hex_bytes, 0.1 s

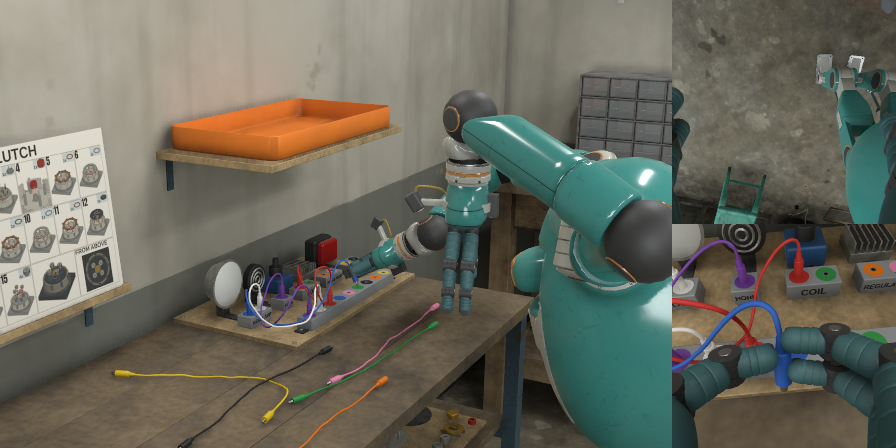R 32 644 1964, -72 51 47, 55 0 83, 3, tips 0 -12 130, 12 6 130, -12 9 131. L 177 427 1242, 0 100 0, 26 0 96, 126, tips 0 75 145, 12 -74 147, -12 -74 147. Base. Camera 752, 0 26 96, 100 0 0

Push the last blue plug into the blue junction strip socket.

81381581F8FF8CB795FFF8008257D98007E77E48007E27E4800800800800800800000800800800800800800800800800800800800
